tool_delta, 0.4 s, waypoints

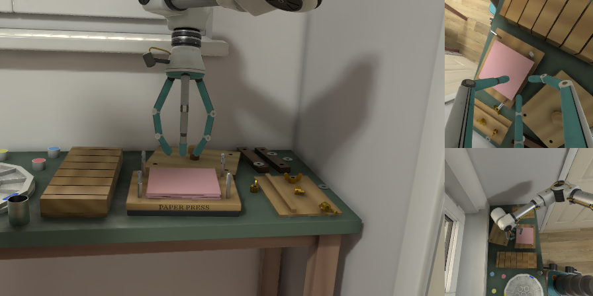R -63 305 940, 2 96 -29, -7 29 95, 50, tips 0 -32 199, 27 16 199, -27 16 199. Base. Camera 380, 2 30 95, 100 -5 0

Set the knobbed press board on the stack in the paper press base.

R498501528500499499499t500500500i500500500m500500500 B500500500
